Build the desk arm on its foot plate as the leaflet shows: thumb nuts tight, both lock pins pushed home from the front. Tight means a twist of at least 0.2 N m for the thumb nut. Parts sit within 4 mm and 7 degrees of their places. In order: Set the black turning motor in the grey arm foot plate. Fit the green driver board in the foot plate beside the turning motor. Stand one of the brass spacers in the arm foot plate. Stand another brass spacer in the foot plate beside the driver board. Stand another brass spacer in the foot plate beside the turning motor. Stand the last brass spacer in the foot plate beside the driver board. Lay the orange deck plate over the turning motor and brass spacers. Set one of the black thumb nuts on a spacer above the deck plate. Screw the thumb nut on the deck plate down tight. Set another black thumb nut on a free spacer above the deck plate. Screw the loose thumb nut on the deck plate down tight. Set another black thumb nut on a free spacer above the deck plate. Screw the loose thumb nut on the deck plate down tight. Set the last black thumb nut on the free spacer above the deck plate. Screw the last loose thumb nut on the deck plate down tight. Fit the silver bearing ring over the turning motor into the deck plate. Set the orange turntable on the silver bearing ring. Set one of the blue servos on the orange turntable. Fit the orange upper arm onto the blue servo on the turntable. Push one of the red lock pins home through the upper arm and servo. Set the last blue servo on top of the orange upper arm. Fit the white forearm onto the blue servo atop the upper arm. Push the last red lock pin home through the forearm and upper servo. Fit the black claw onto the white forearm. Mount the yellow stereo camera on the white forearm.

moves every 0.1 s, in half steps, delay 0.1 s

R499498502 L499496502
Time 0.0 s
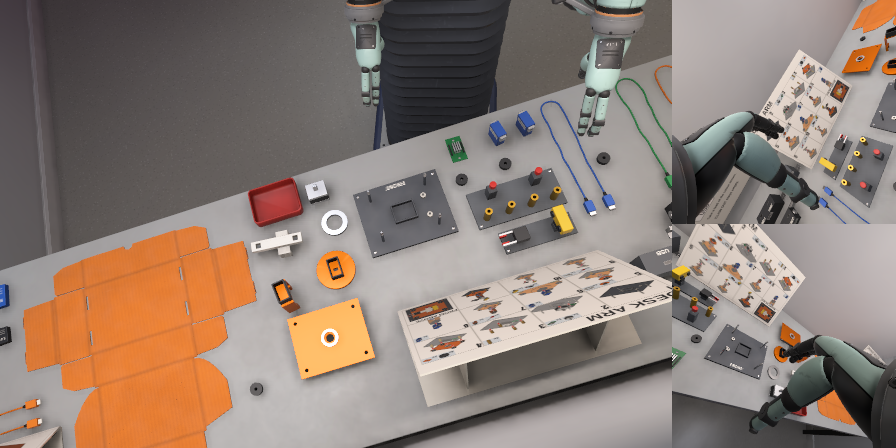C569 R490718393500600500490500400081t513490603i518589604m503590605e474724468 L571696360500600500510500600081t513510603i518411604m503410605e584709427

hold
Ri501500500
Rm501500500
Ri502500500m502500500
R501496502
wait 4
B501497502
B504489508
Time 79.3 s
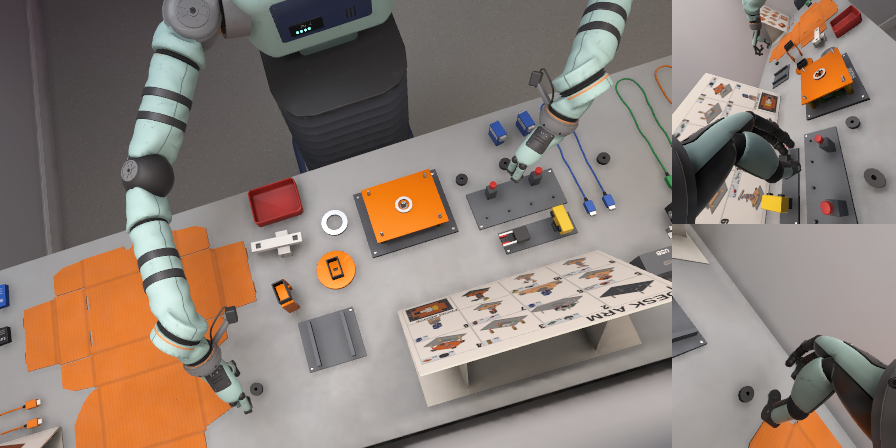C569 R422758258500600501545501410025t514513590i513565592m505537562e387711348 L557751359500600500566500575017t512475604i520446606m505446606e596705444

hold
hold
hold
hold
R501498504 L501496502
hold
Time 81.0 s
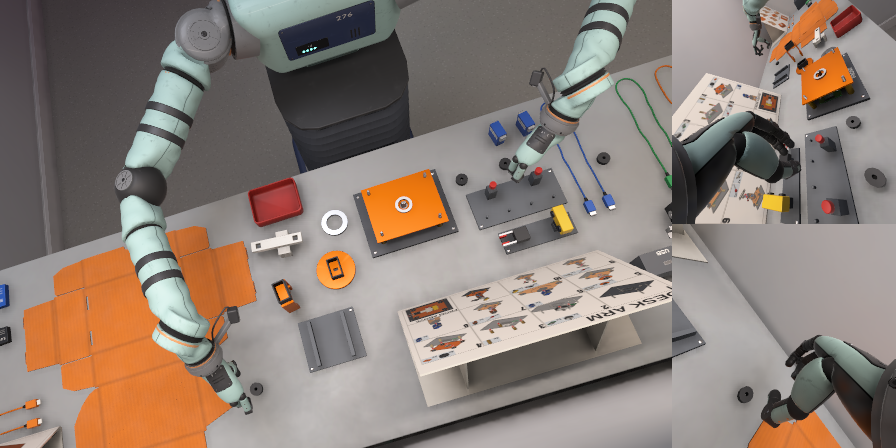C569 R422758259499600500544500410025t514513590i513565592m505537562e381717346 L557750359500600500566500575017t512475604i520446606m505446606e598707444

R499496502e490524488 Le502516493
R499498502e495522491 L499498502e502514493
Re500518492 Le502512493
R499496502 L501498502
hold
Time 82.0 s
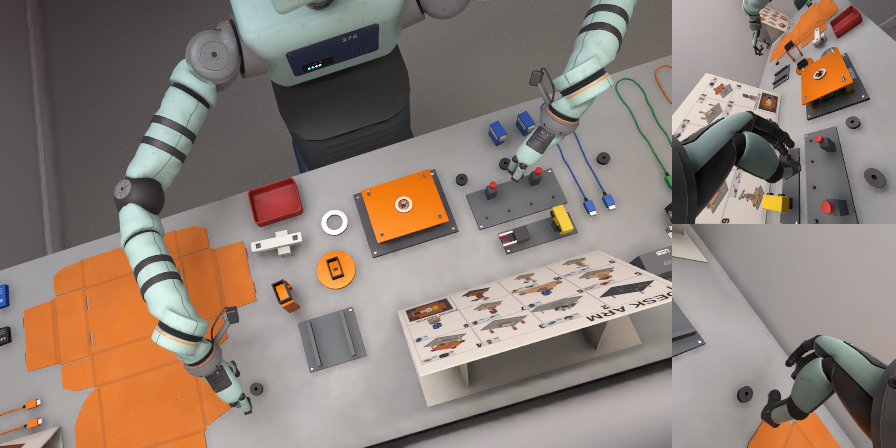C569 R422758259500600500544501410025t514513590i513565592m505537562e377724343 L557750359500600500566500575017t512475604i520446606m505446606e599710443

Rt500499502i500502503m500500502
Rt500495509i500508510m499502515
Rt502486513i502517512m498518534
Rt500480510i503517509m499538538
Rt499483505i504513503m499546527
Ri503507499m500532510
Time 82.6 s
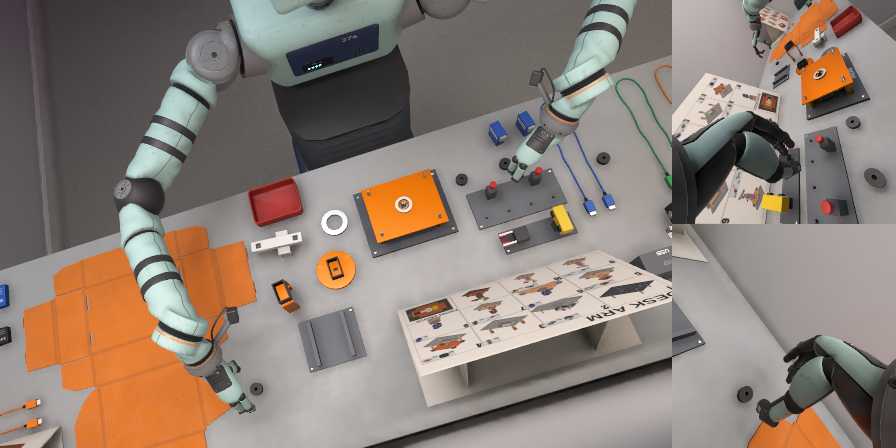C569 R422758259500600500544501410055t515500603i515583605m504552596e377724343 L557750359500600500566500575017t512475604i520446606m505446606e599710443

Rt499495499m500520501
hold
hold
R499522504t500502500i500499500m500499499
R499546504t500507501i500494500m500493499
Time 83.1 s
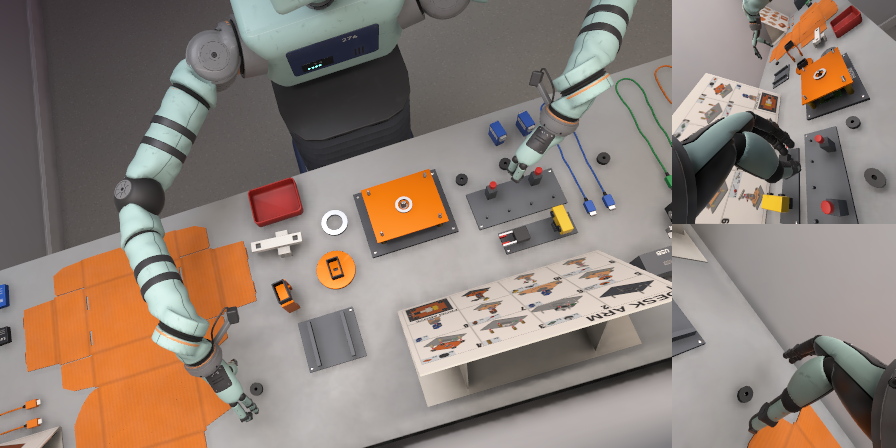C569 R422758259500600500544501410081t513489603i517586605m503589606e377724343 L557750359500600500566500575017t512475604i520446606m505446606e599710443

R499550502498500499500t500512501i500490500m500488500
R499544502t499515500m500487500
R499524504t499513500i500491499m500487500
R501506504t500513500i500490500m500488500
Rt500508500i500489500m500490500
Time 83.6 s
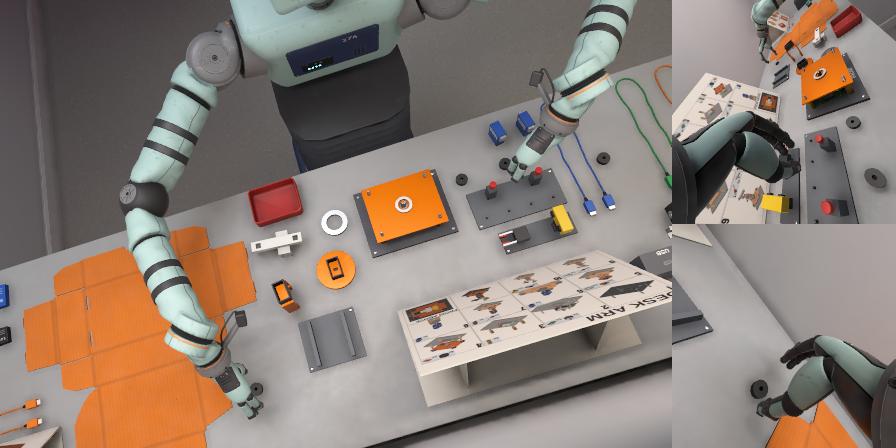C569 R422770259500600500544500410056t513505604i517574605m503574605e376729345 L557750358500600500566500575017t512475604i520446606m505446606e599710443

Rt500507500i500495500m500495500
R499496502t500501500i500499500m500501500
Rt500505500i500497500m500499500
R499500502t500501500i500498500m500498500
R499514502t500503500i500497500m500498500
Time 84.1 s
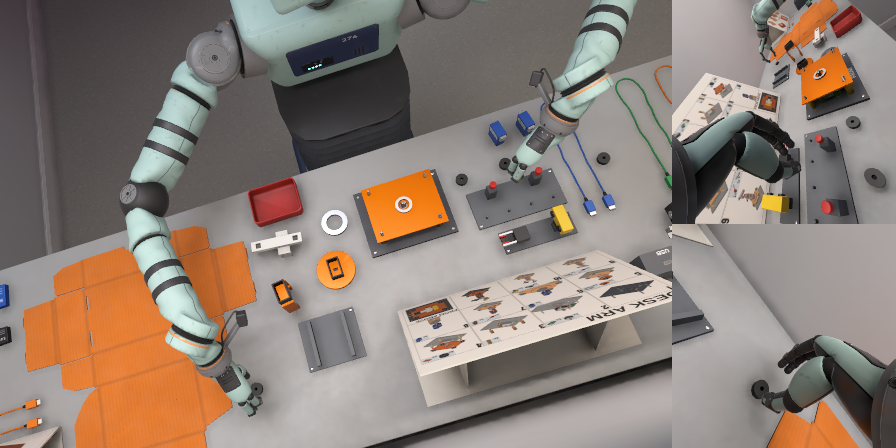C569 R422770259500600500544500410039t513514604i517565606m503566605e376729345 L557750359500600500566500575017t512475604i520446606m505446606e599710443

R499528502t500499500i501500500m500499500
R499534502502500499500
R499532502t500502500i500496500m500497500
R499524502t500504500i500494500m500495500
R499516504i500494500
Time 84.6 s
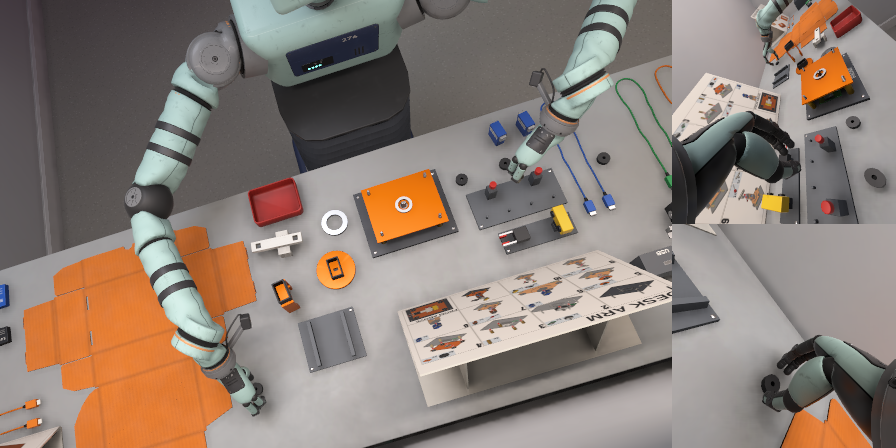C569 R422777259500600501544500410035t513516604i518562606m504563605e377733345 L557750359500600500566500575017t512475604i520446606m505446606e599710443

Rt500504500i500494500m500495500
Rt500504500i500494500m500495500
Rt500504500i500494500m500495500
Rt500504500i500494500m500495500
Rt500499500i500499499m500495500
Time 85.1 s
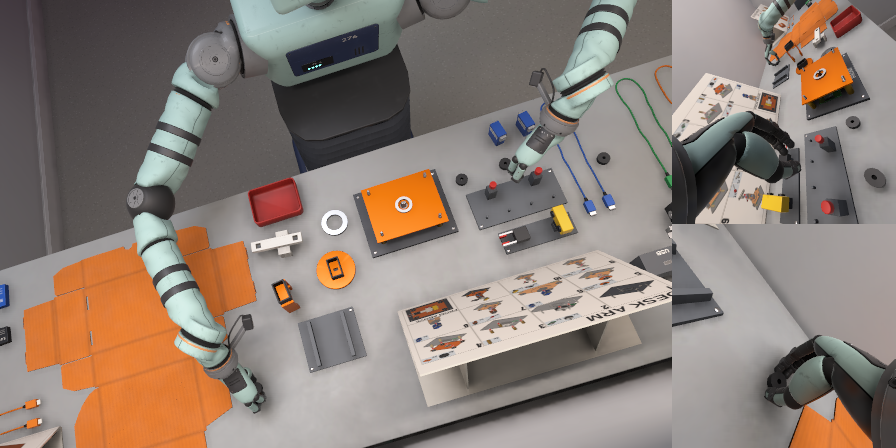C569 R422780259500600501544500410021t513521605i518554606m504555605e377734345 L557750359500600500566500575017t512475604i520446606m505446606e599710443

Rt500502500i500496499m500499500
Rt501507498i499494498
Rt501512497i499492498m500499499
Rt501511498i499494498
Rt501509498i500493498
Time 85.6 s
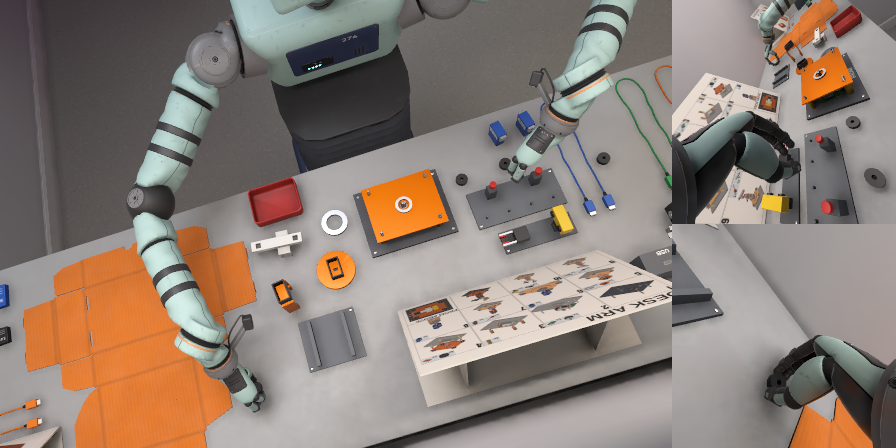C569 R422780259500600501544500410019t513521604i518552606m503554605e377734345 L557750359500600500566500575017t512475604i520446606m505446606e599710443

hold
hold
R499476502t501510498
R504452505
R520442526500490500500i499492498m500497499
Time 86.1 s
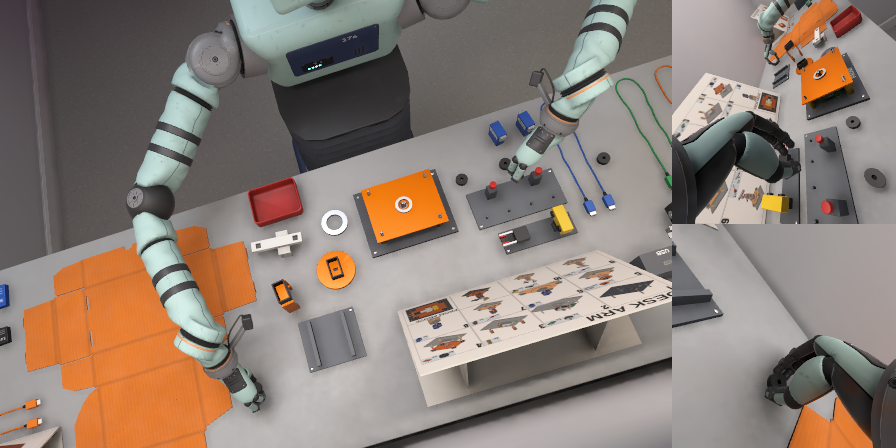C569 R422778259500600501544500410019t513522604i518552606m503554605e377733345 L557750359500600500566500575017t512475604i520446606m505446606e599710443

R539442550500476500500
R556446568500466500500t501510497
R566450579500462500500t501512497i499491497
R571458584502460499500
R573468586502460499500
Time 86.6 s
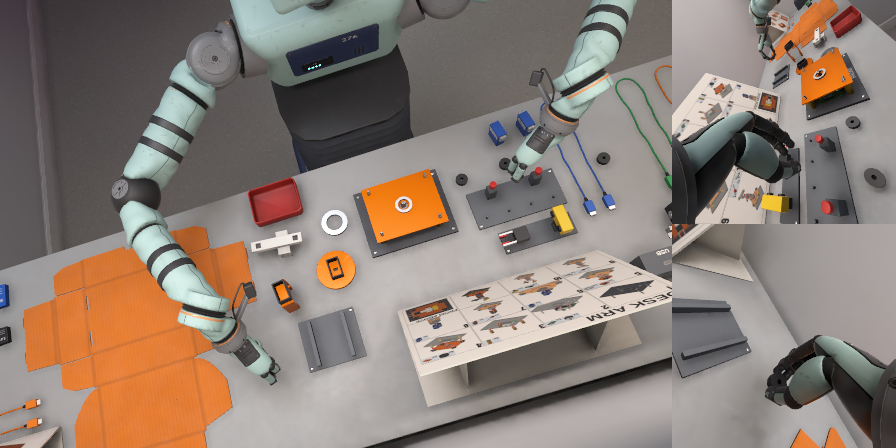C569 R434764273500600499563500423018t513522604i518552606m503553605e372728347 L557750359500600500566500575017t512475604i520446606m505446606e599710443

R574476587502462499500
R574482589502462499500
R575490591502464499500
R575494591502464499500
R577496591502464499500
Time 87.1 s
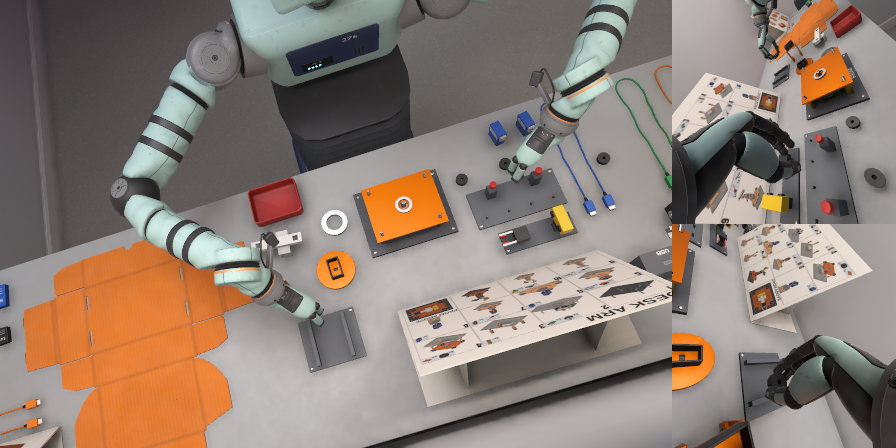C569 R455758297499600499586500450018t513522604i518551606m503553605e373727346 L557750359500600500566500575017t512475604i520446606m505446606e599710443

R576496589502464499500
R576496589502464499500
R574496589502466499500
R572494588501466498500
R566496581501468498500
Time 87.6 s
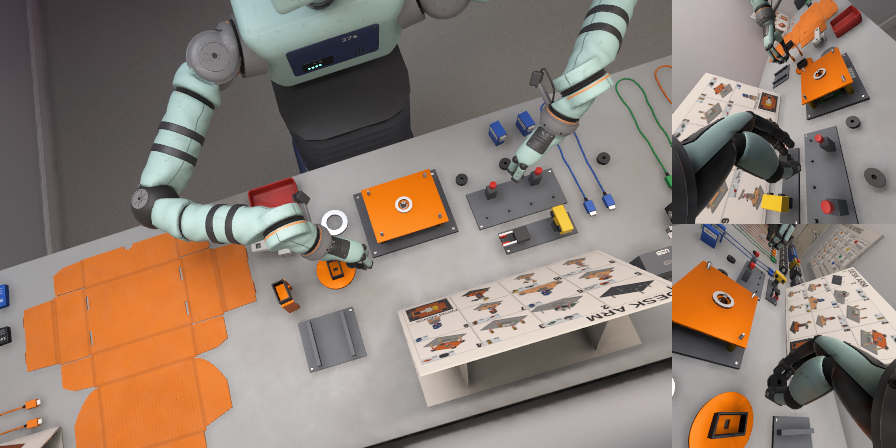C569 R476758321499600499598501481018t513522604i518551606m503553605e384729341 L557750359500600500566500575017t512475604i520446606m505446606e599710443

R548496561502476499500
R532496539502486499500
R514498521
R502496508499498498500
hold
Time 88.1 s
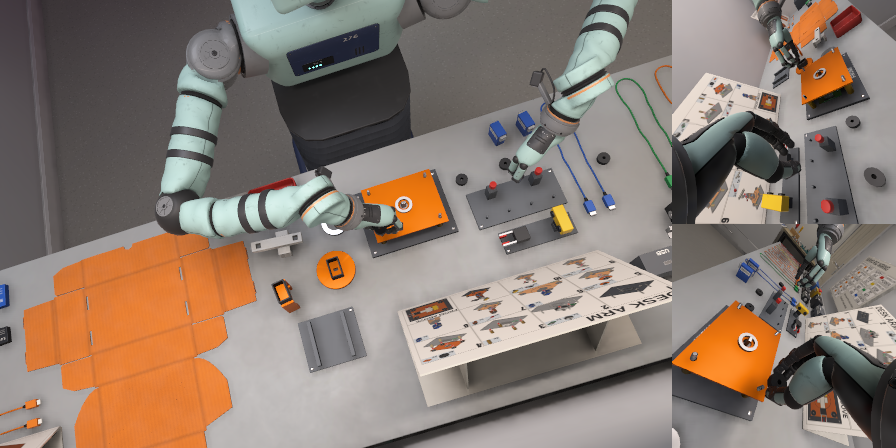C569 R488758335499600500600501499018t513522604i518551606m503553605e394731338 L557751359500600500566500575017t512475604i520446606m505446606e599710443

hold
R498498501
hold
R496498499
R496498499
hold
